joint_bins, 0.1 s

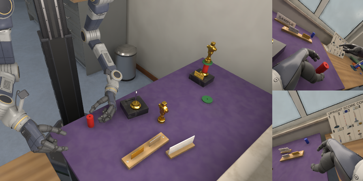R joints 55 12 -49 90 57 -54 11, 532 -124 140, 14 81 -57, 99 -17 0, 33, tips 15 14 125, 15 79 126, 6 43 75, -10 40 66, -21 39 60. L joints 13 -24 -7 85 101 -41 -40, 381 44 48, 27 -92 -29, -96 -28 0, 52, tips 15 -13 124, 24 -80 125, 7 -80 125, -10 -40 66, -21 -39 64. Torso joints 665. Base. Camera 1041 -137 774, -66 38 -65, 47 88 5

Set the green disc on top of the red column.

128 128 128 128 128 128 128 86 128 128 128 128 128 128 128 128 128 128 128 128 128 128 128 125 121 132 146 116 131 145 138 128 128 128 128 128 128 128 128 128 128 128 128 128 128 127 128 128 128 128
